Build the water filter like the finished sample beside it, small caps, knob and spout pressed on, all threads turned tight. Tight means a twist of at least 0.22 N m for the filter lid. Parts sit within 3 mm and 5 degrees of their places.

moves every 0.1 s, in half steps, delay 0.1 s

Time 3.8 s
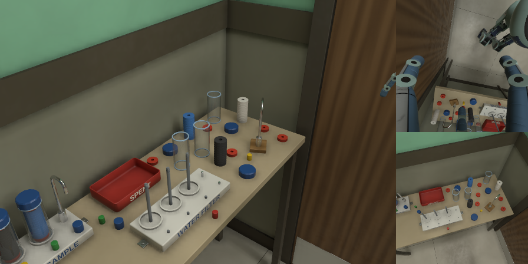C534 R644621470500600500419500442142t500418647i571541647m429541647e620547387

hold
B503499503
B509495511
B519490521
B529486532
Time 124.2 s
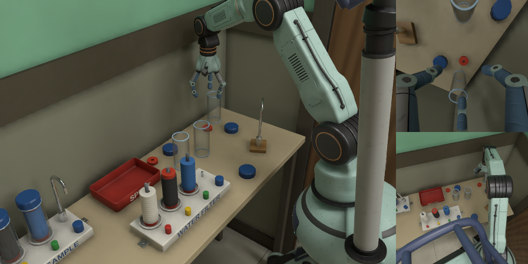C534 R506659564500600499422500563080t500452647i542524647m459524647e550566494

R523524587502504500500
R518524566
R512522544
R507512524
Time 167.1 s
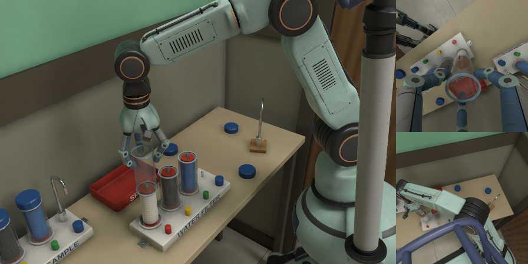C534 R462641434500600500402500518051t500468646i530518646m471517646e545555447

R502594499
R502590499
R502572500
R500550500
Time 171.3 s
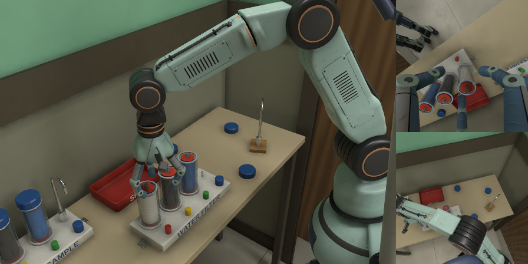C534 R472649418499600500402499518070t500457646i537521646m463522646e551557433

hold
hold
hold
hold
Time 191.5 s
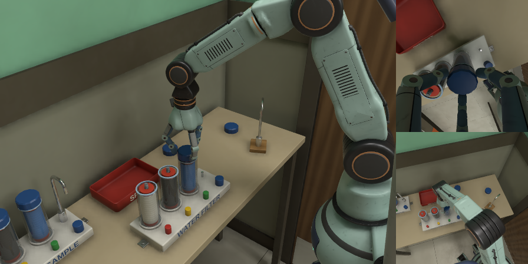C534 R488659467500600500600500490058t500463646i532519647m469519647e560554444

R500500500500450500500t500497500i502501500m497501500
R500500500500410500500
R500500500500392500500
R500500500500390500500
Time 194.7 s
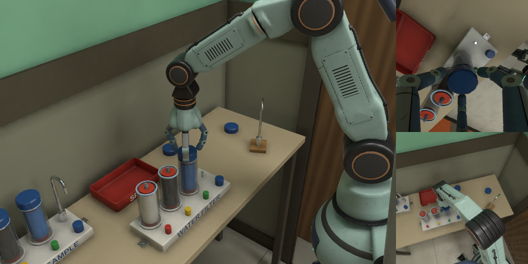C534 R488659467499600500586500449065t500460646i535520647m465520647e560554444

R500500500500502500500t500505500i496498500m505498500
hold
R500500500500502500500i496498500m505497500
R500500500500504500500t500505500i496498500m504497500
R500500500500506500500i500499500m504497500
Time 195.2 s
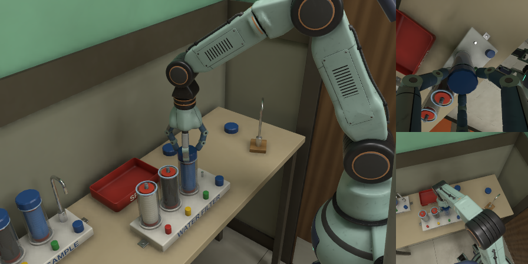C534 R488659467499600500586500449057t500464646i532518647m469518647e560554444

R500500500500514500500t500501500i499499500m501499500
R500502500500550500500t500506498i491495497m509495497
R500502500500588500500t500512496i482491494m516490494
R500500500500608500500t500517494i477488491m521487491
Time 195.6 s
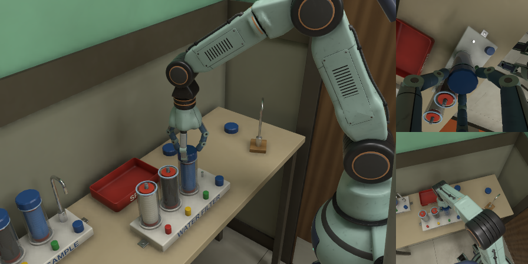C534 R488659467499600500575500434054t500465647i532518647m470518647e560554444

R500500500498610500500
R500500500498610501500i479489492
R500500500500610500500
R500498498500612500500
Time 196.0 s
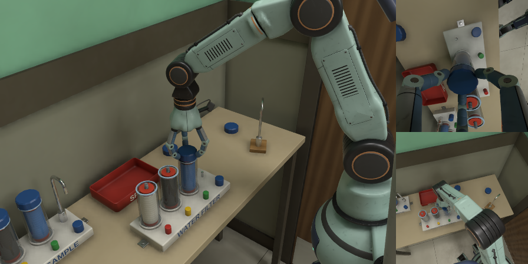C534 R488659467499600500504500400051t500466646i530517646m472517646e560554444

R500498498498612500500
R500500500498612501500
R500500500500612500500
R500498498500610500500
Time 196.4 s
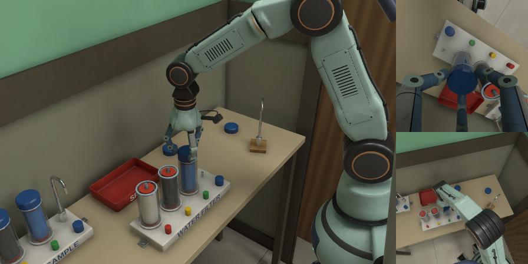C534 R488659467499600500429499430051t500466646i529517646m471516646e560554444

R499500498498608501500
R498500500498610501500
R498498500500610500500
R498500500500612500500
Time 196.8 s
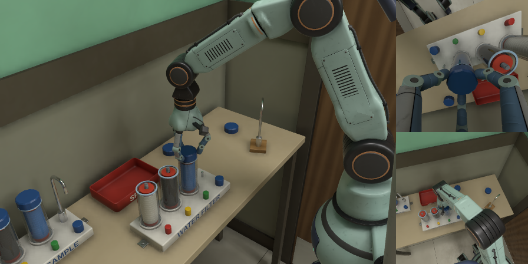C534 R488659467500600500400500504051t500466646i529517646m471516646e560554444

R498500500500610502500
R498498500500612502500i481488492
R498498500500612502500
R498500500500612502500
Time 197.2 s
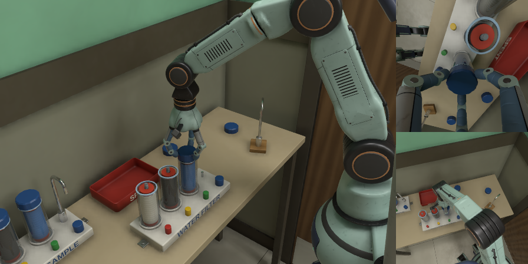C534 R488659467500600500444500583051t500466646i529517646m471516646e559554444

R498498500500610500500
R498498500500610500500
R498500500502610500500
R498498500502610500500
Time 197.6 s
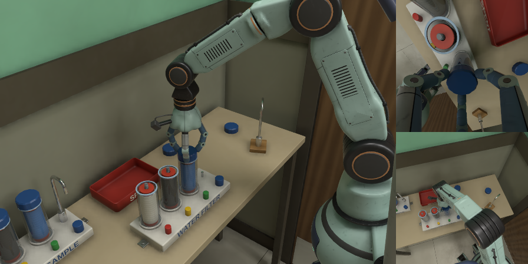C534 R488660467500600499513501599051t500466646i529517646m471516646e559554444

R498498500500610500500
R498498500500612502500
R500498500500610500500
R500498502500610500500
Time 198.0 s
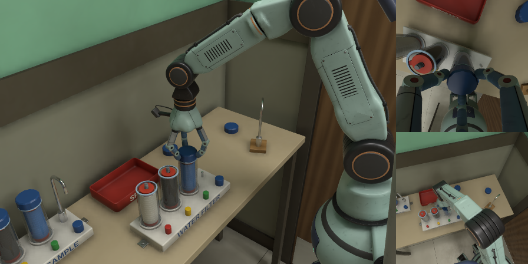C534 R488660467499600499582501557051t500466646i529517646m471517646e560554444

R498498501500604500500
R500498500500564500500
R500498500500524500500
hold
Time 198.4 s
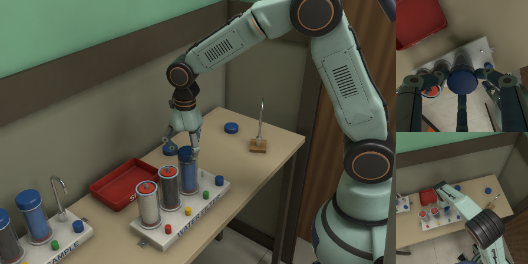C534 R488660467499600499600501492051t500466646i529517646m471517646e560554444

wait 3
R500496502
hold
hold
R500496502500502500500t500512497i485490495m516491494
Rt500504499i495497499m506497499
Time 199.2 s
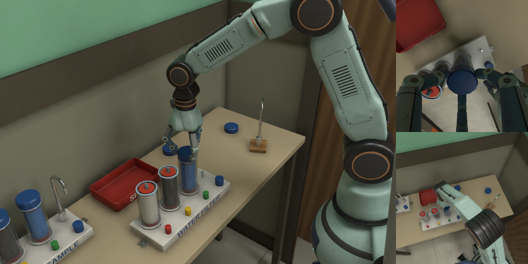C534 R488660467499600499600501491051t500466646i529517646m471517646e560554444

Rt500499500i501501500m499500500
R500498502500498500500t500497500i503502500m497501500
R500498500500496500500t500495500i504502500m496502500
R500500500500486500500
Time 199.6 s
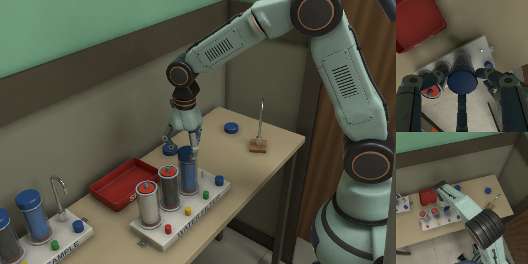C534 R488659467499600499600501491057t500464646i531519647m468518647e560554444

R500500500502452500500t500498500
R500500500502416499500t500499500m498501500
R500500498500398498500
R500502500500394500500i501501500
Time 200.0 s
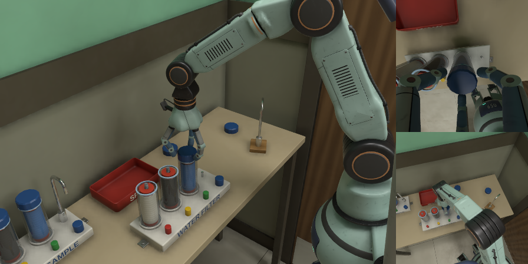C534 R488659467500600500594500534062t500461646i534520647m466519647e560554444

R500500500500392500500
R502500500500394500500t500499501
R500500500500394500500
R500500500500394500500t500499500
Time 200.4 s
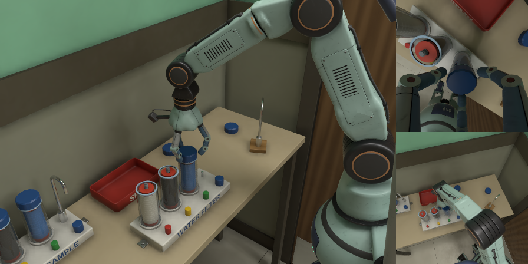C534 R488659467500600500541500591064t500460647i535520647m465520647e560554444

R500500500500394500500
R500500500500394500500
R500500500502394500500
R500500500502394500500
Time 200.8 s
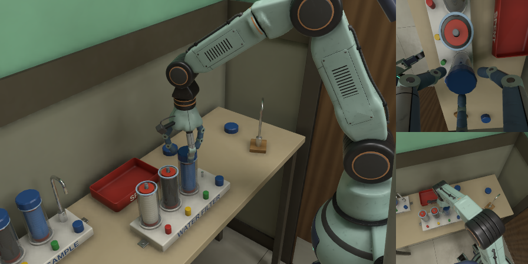C534 R488659467499600500454500589064t500459646i535520647m465520647e560554444

R500500500500396500500
R500500500500396498500
R500500500500392498500
R500500500500394500500
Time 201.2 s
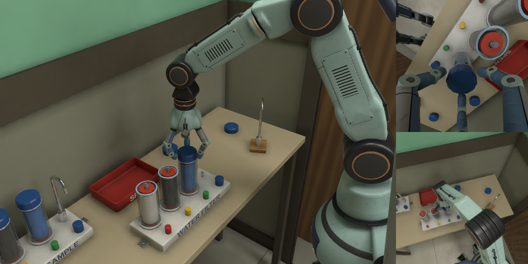C534 R488659467500600500408500539064t500459646i535520647m465520647e560554444

R500500500500392500500
R500500500502400500500
R500500500500438500500
R500500500
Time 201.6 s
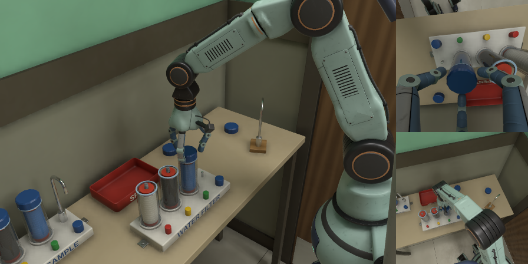C534 R488659467499600500406499467064t500459646i535520647m465520647e560554444

hold
R500500500500500500500
hold
Rt500505500i496497500m505497500
hold
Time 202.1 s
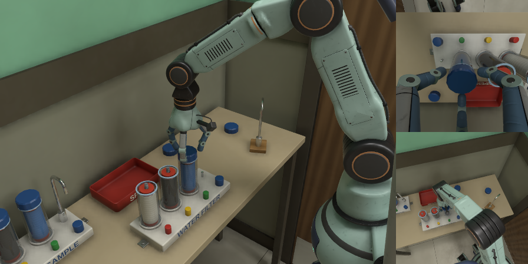C534 R488659467499600500407499463064t500459646i535520647m465520647e560554444

R500500500500502500500i496497500
R500500500500504500500t500505500i496497500m505497500
Rt500500501i496498500m505497500
R500500500500504500500t500502500i496498499m504498499
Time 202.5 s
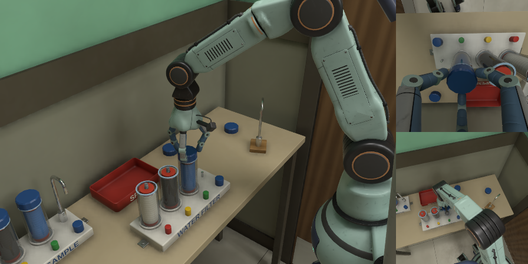C534 R488659467499600500406499465054t500464647i531518647m470517647e560554444

R500500500500514500500t500509497i488494496m512493495
R500502500500548500500t500516494i481489492m519489491
R500502500500582500500t500517494i479488491m521488490
R500500500500596500500m520488492
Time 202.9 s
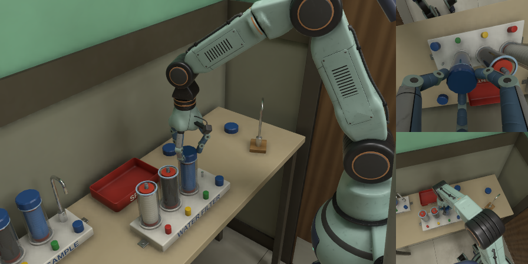C534 R488659467499600500401499489051t500465646i530517646m472516646e560554444

R500500498500600500500
R500500498500600500500
R500500500500602500500
R500500500500602502500
